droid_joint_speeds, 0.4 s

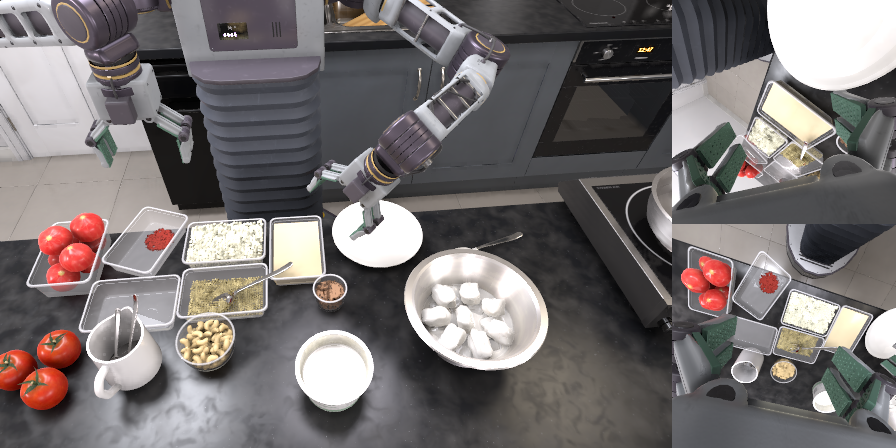R joints 98 41 -81 97 -82 104 -123, 564 -157 292, 0 0 -100, 0 100 0, 112. L joints 65 46 -63 91 104 -91 0, 559 155 134, -25 -46 -85, 61 61 -51, 112. Torso joints 418. Camera 1179 84 761, -68 8 -73, 10 99 1

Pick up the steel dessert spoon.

[0.00, 0.00, 0.00, 0.00, 0.00, 0.00, 0.00, 0.00, 0.33, -0.31, -0.34, -0.16, -0.15, 0.02, -0.15, 0.00, 0.001]
